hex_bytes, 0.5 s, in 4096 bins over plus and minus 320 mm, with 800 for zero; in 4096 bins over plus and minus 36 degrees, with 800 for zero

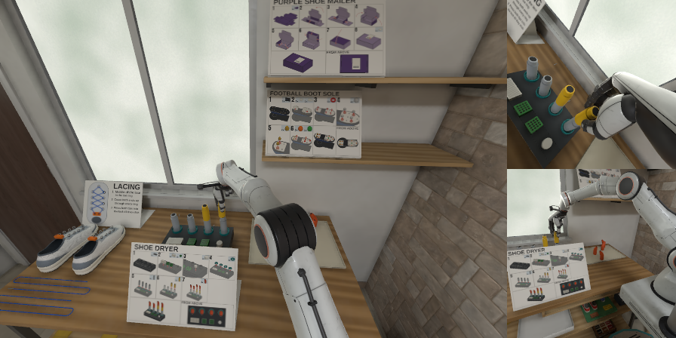R -166 602 755, -1 100 -1, -33 0 94, 28, tips 21 40 177, 34 88 178, 9 91 178, -14 61 79, -32 60 72. Base. Camera 853, 0 46 89, 100 0 0

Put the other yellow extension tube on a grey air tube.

7F77FA803800800800E8E800800800800800800800800800800800800800800800800800800
